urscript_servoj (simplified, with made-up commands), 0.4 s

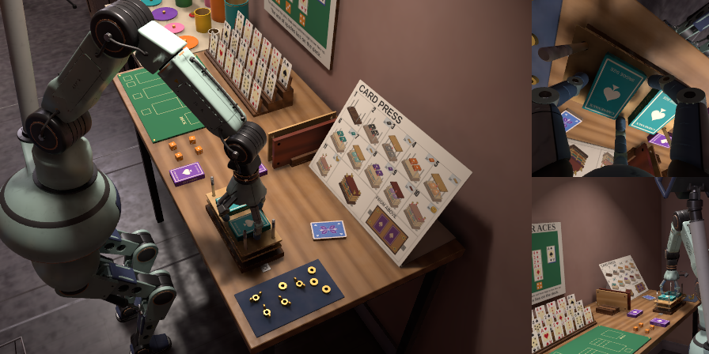R joints 48 26 101 9 47 -143, 312 -367 85, -1 0 -100, 2 100 0, 92, tips 0 -58 147, 45 26 147, -45 26 146. Torso joints 228. Base. Camera -27 -1146 1079, 32 63 -71, 89 -45 0
servoj([0.8396, 0.4457, 1.7698, 0.1645, 0.8287, -2.4966])
rq_move(90)
set_thumb([0.000, -0.058, 0.147])
set_index([0.045, 0.026, 0.147])
set_middle([-0.045, 0.026, 0.146])
set_torso([0.228])
set_base([0.000, 0.000, 0.0000])

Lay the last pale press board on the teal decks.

servoj([0.8420, 0.4310, 1.7642, 0.1620, 0.8489, -2.4947])
rq_move(85)
set_thumb([0.000, -0.055, 0.147])
set_index([0.048, 0.028, 0.147])
set_middle([-0.047, 0.028, 0.146])
